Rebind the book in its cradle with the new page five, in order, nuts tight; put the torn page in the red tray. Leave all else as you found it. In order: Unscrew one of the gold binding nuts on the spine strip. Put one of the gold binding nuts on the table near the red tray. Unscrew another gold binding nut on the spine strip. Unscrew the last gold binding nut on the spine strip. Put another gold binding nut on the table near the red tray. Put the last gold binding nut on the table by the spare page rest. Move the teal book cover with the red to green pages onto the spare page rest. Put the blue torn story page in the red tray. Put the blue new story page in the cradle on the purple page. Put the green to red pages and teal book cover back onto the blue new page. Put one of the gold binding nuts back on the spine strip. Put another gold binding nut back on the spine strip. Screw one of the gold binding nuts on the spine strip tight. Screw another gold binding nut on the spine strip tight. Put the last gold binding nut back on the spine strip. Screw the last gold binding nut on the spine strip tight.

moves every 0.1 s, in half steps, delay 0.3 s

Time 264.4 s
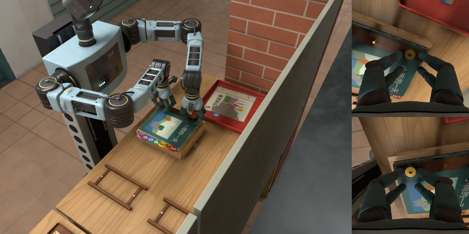C545 R475740500500600500581500442021t519481631i519519631m481517630r481482630e442676432 L506740480500600500599500485030t518523631i519477631m481477631r481523631e506677556

Rt500517494i500473487r500515493
R496498499
hold
hold
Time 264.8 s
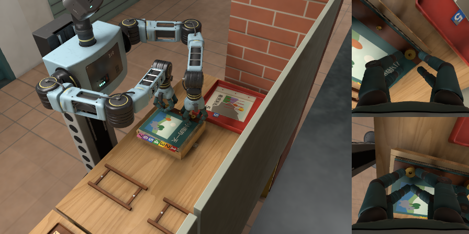C545 R476740500500600500594500467016t519484630i519516630m481505626r481495626e442676432 L508740480500600500599500514030t518523631i519477631m481477631r481523631e506678556

L496498501
hold
L496498501
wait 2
R492498502500540500500 L490498500500542500500
R485498505500582500500 L485498499500576500500
R482498510500608500500 L486498501500568500500
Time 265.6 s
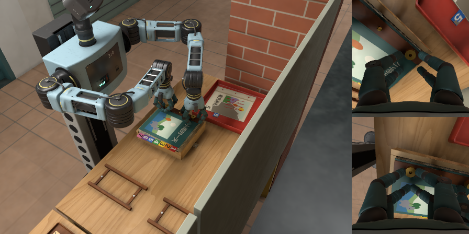C545 R476740500500600500594500466016t519485630i519516630m481506626r481495627e442676431 L508740481500600500599500513030t518523631i519477631m481477631r481523631e506677556

R485498514500614498500 L490498500500542500500
R487500517500616500500 L490500502500550500500
R489500517500610500500 L485500505500580500500
R492500512500576500500 L484500510500604500500
